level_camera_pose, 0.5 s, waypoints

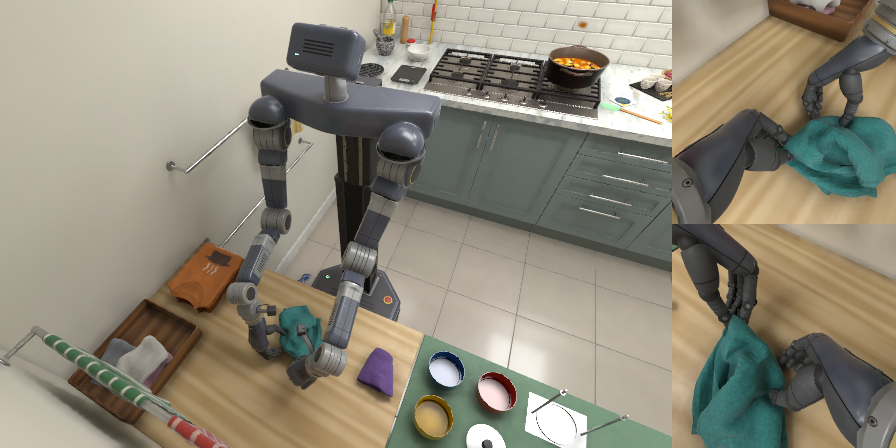R -248 1088 449, 48 85 21, -25 37 -90, 42, tips 15 19 125, 21 75 126, 4 75 125, -13 75 122, -27 78 109. L -162 1061 376, 2 84 54, 83 -32 46, 0, tips 15 -41 125, 26 -53 126, 3 -51 126, -13 -47 121, -28 -49 109. Base. Camera 1899, -4 75 66, 100 6 0
R438772362548585521475537410042t500500500i500500500m500500500r500500500l500500500 L460765344502584554583468546000t500500500i500500500m500500500r500500500l500500500 B500500500

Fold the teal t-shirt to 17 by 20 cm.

R438772363548585522475537410030t500506500i500494500m500495500r500495500l500495500 Lt503468485i493517493m502510495l500499500
